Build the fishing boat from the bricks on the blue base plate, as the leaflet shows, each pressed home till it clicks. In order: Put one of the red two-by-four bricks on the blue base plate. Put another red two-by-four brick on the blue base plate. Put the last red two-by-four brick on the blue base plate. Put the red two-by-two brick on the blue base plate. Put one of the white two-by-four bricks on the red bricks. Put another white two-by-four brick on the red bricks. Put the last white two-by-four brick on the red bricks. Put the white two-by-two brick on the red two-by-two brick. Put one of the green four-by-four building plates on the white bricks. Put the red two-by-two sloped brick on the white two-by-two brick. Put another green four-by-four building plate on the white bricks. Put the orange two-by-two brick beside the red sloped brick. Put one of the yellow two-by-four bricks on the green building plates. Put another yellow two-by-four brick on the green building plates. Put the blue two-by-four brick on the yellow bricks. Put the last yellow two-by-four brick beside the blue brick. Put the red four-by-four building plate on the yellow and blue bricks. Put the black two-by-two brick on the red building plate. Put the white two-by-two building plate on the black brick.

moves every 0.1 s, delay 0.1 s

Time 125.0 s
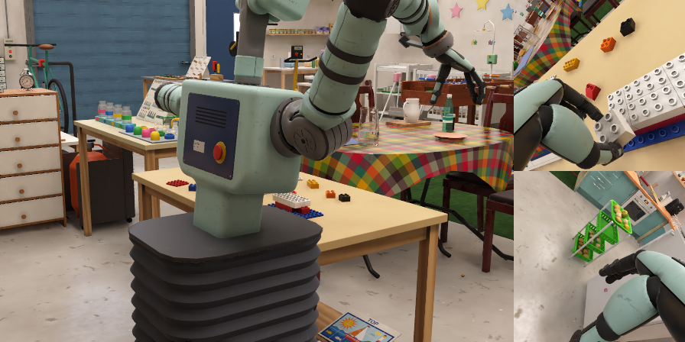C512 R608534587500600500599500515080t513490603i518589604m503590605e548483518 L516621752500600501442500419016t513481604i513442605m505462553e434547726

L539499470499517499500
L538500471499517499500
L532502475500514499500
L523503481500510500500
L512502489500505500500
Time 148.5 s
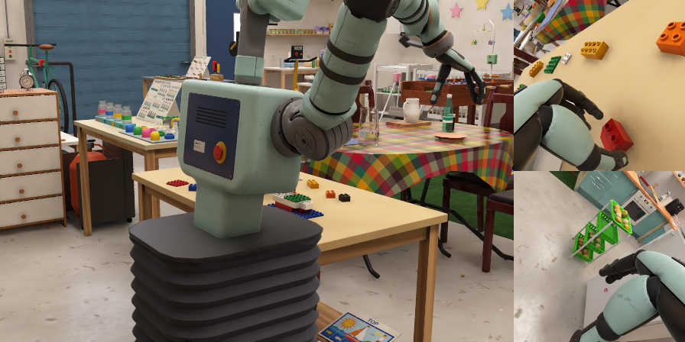C512 R608534587500600500599500515080t513490603i518589604m503590605e548483518 L533636792500600500480500402028t513489605i513433605m505464562e468567730

L499503499i500505500
L500500499t500496500i500505500
L500500499t500496500i500505500
Lt500496500i500505500
L499498499t500496500i500505500
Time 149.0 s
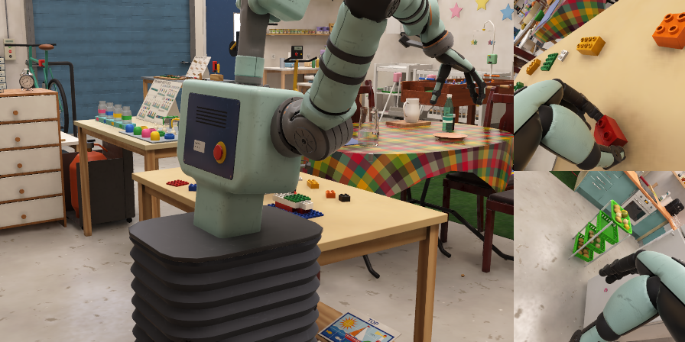C512 R608534587500600500599500515080t513490603i518589604m503590605e548483518 L533638792500600500481500402019t513484605i513440605m505464562e469568730

L499488499t500495500i500502500
L499476498t500494499i501506499m500500499
L497464497t501487497i502513496m500500497
L494459495t501482495i502519494
L483468486i502518494m500500497
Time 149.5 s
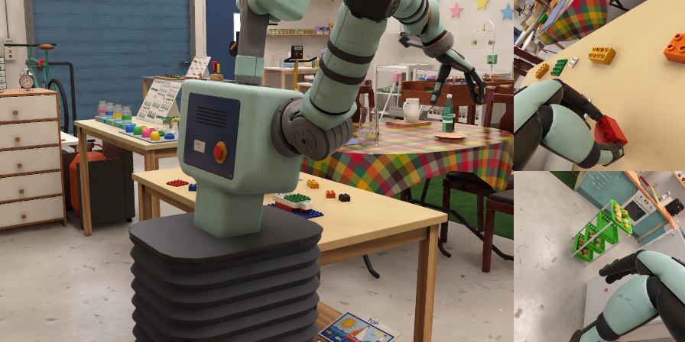C512 R608534587500600500599500515080t513490603i518589604m503590605e548483518 L532629791500600500481500402016t513482605i513442605m505464561e466564731

L473479478t501481495i502519494m500500497
L469481473i503519494
L469479472m500500497
L465481477
L462485482
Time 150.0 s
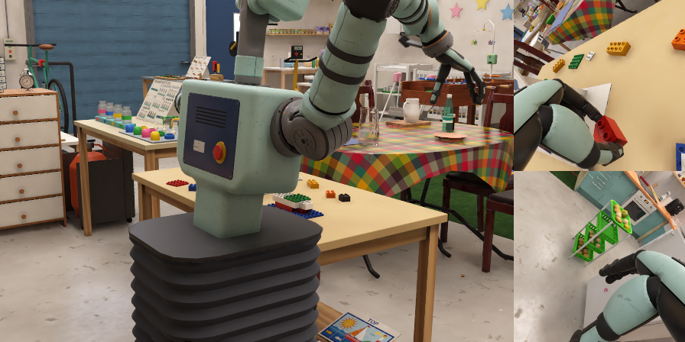C512 R608534587500600500599500515080t513490603i518589604m503590605e548483518 L519616780501600501481501402015t513481604i512443605m505464557e447550731

L467489488m500500498
L474493492
L484496495
Lm500499498
hold
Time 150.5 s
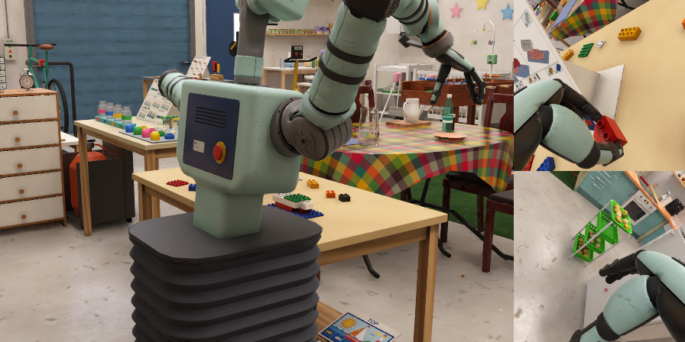C512 R608534587500600500599500515080t513490603i518589604m503590605e548483518 L504611774500600500481500402015t513481604i512443605m505463554e436536726

hold
hold
B500498503
B501494509
B503490516
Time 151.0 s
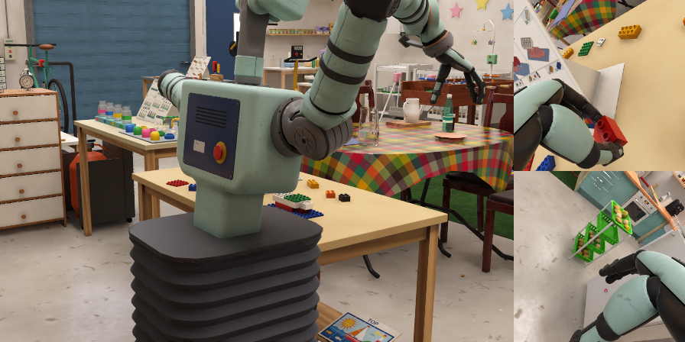C512 R608534587500600500599500515080t513490603i518589604m503590605e549483518 L503611774500600500481500402016t513481604i512443605m505462553e436536725

B504486523
L502498498 B504482529
B505479535
B506475542
B507471547
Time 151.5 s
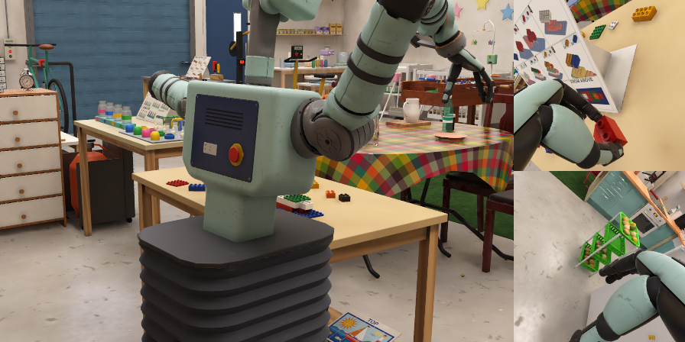C512 R616534593500600500597500525080t513490603i518589604m503590605e563483518 L493611769500600500491500400016t513481604i512443605m505462553e431536714

B509468552
B510465558
B510463563
B511460567
B512458570
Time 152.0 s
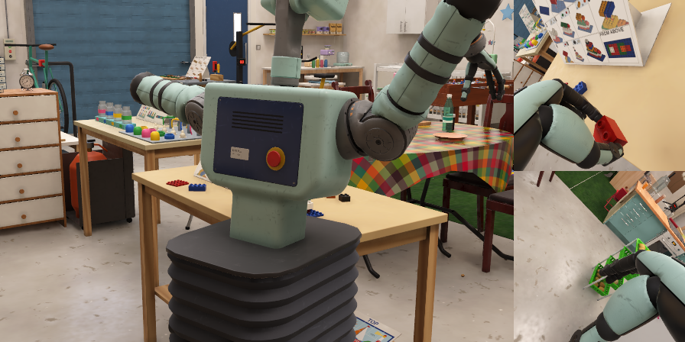C512 R630534610500600500588500547080t513490603i518589604m503590605e593483524 L470611753500600500514500401016t513481604i512443605m505462553e423536688

B513456573
B513454577
B514452580
B514452581
B514451582
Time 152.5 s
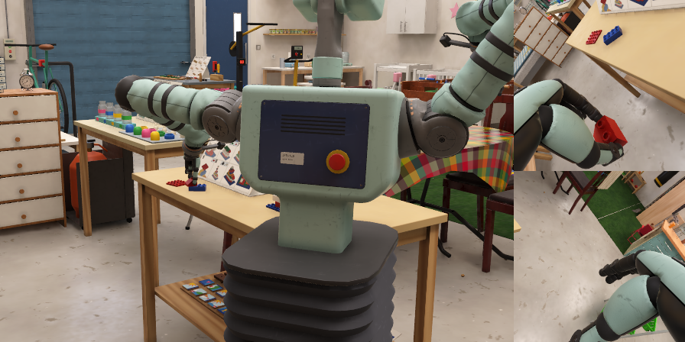C512 R641534633500600500573500568080t513490603i518589604m503590605e631483543 L449611729500600500540500408016t513481604i512443605m505462553e421536651

B515450582
B515450583
B515451583
B515451582
B514452581
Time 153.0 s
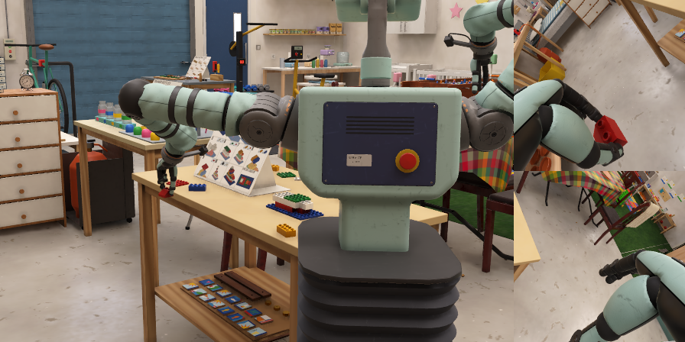C512 R647534663500600500548500588080t513490603i518589604m503590605e665483574 L434611694500600500566500425016t513481604i512443605m505462553e432536611

B513453579
B513454576
B513456572
B512459569
B511461566
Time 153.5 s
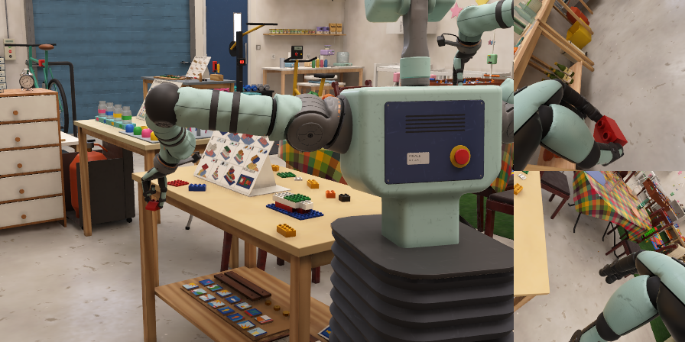C512 R643534692500600500520500598080t513490603i518589604m503590605e686483612 L431611658500600500586500448016t513481604i512443605m505462553e453536578

B510463561
B509466556
B508470551
B507473545
B506476539
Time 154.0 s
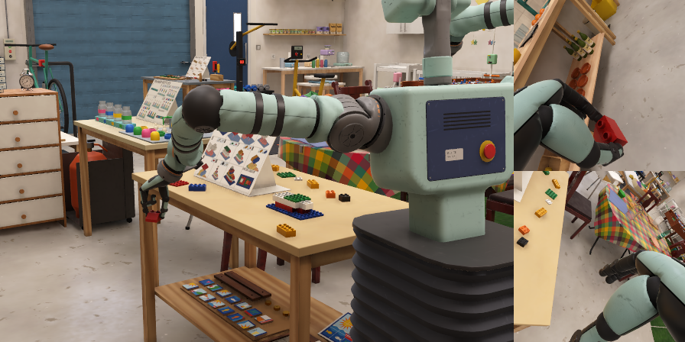C512 R633534714500600500495500600080t513490603i518589604m503590605e695483645 L436611629500600500596500471016t513481604i512443605m505462553e475536558

B505479533
B504483527
B503488521
B502492514
B501495507
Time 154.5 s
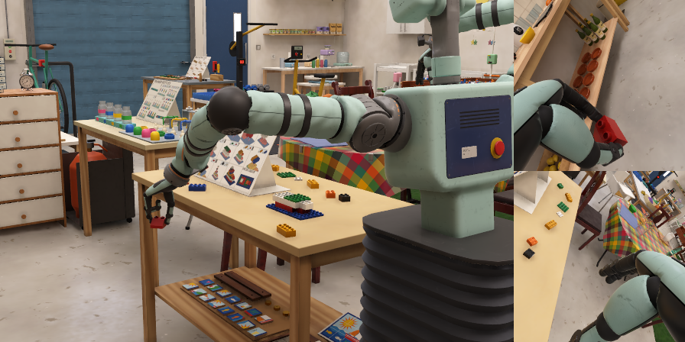C512 R627534723500600500484500599080t513490603i518589604m503590605e696483662 L440611617500600500598500481016t513481604i512443605m505462553e488536550

hold
hold
hold
hold
Lt500481494
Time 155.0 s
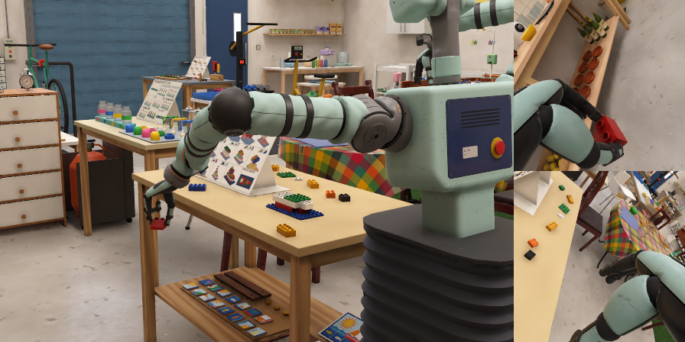C512 R626534723500600500484500599080t513490603i518589604m503590605e696483664 L440611616500600500598500482016t513481604i512443605m505462553e490536549

hold
hold
hold
hold
B500497501
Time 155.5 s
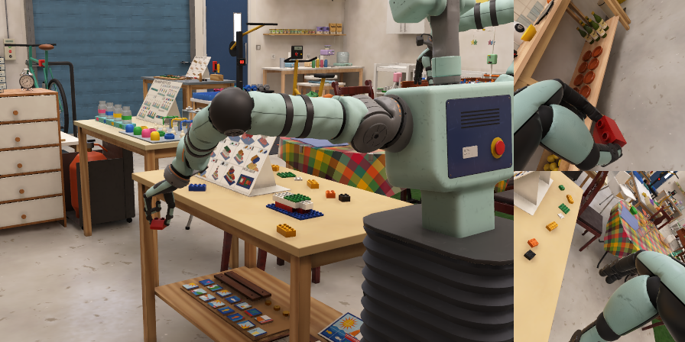C512 R626534723500600500484500599080t513490603i518589604m503590605e696483664 L440611617500600500598500482016t512481604i512443605m505462553e490536549

B500491503
B499485505
B499479508
B499473510
B499467512
